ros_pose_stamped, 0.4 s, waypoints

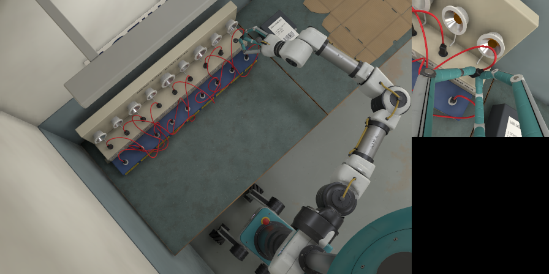R 696 -534 155, 78 -3 -63, -4 -100 0, 5, tips 0 -16 197, -2 3 198, -7 1 200. Base. Camera 381 68 1525, 12 -13 -98, -76 -64 0
pose: {position: {x: 0.6962, y: -0.5338, z: 0.1553}, orientation: {x: 0.902, y: -0.016, z: 0.431, w: 0.010}}
gripper: {position: 0.0055}
thumb: {thumb_x: 0.0000, thumb_y: -0.0160, thumb_z: 0.1966}
index: {index_x: -0.0024, index_y: 0.0032, index_z: 0.1978}
middle: {middle_x: -0.0074, middle_y: 0.0011, middle_z: 0.2005}
base: {forward: 0.0000, left: 0.0000, turn_left: 0.000}

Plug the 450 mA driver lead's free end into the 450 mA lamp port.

pose: {position: {x: 0.7194, y: -0.5345, z: 0.1467}, orientation: {x: 0.875, y: -0.017, z: 0.484, w: 0.008}}
gripper: {position: 0.0570}
thumb: {thumb_x: 0.0000, thumb_y: 0.0120, thumb_z: 0.1856}
index: {index_x: -0.0379, index_y: -0.0218, index_z: 0.1723}
middle: {middle_x: 0.0381, middle_y: -0.0219, middle_z: 0.1710}
